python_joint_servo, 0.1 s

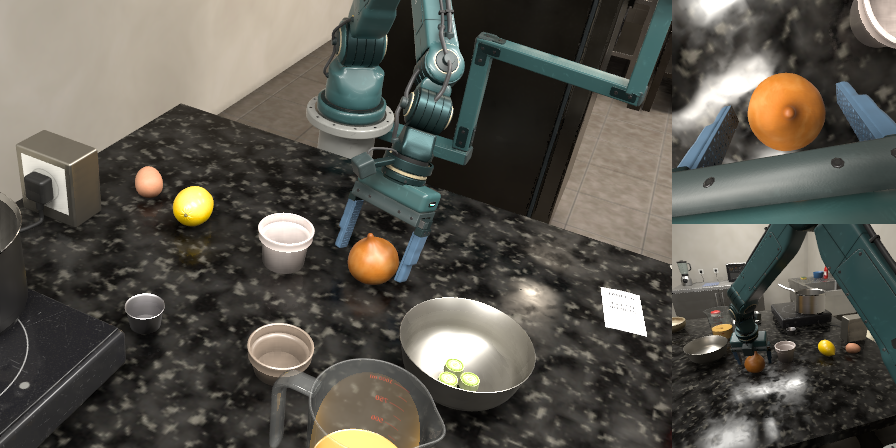R joints -35 34 102 18 30 39, 464 235 41, 33 -9 -94, -26 -97 0, 97. Camera 1305 481 672, -78 -29 -56, -41 90 12
arm.servo_j([-0.614, 0.595, 1.772, 0.307, 0.528, 0.689])
arm.gripper.move(0.097)

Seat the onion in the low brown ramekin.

arm.servo_j([-0.614, 0.595, 1.773, 0.307, 0.526, 0.690])
arm.gripper.move(0.068)
